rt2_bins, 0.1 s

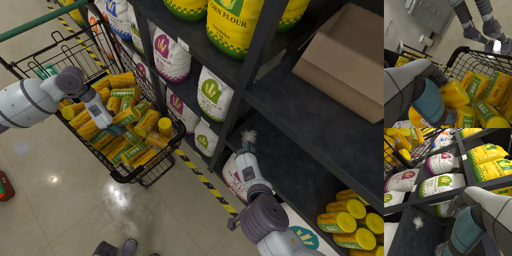R 626 -343 1011, 55 -31 -78, 66 74 16, 81, tips 22 7 153, 29 109 155, 6 108 154. L 584 242 904, 36 -10 -93, 57 81 14, 54, tips 21 -22 153, 30 -96 154, 6 -97 154. Base. Camera 348 -226 1675, 42 19 -89, 44 -90 2

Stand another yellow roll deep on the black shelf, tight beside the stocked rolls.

0 130 150 136 133 128 135 82 128 128 128 128 128 128 128 128 128 139 120 145 124 111 131 175 128 128 128 128 128 128 128 128 128 128 128 128
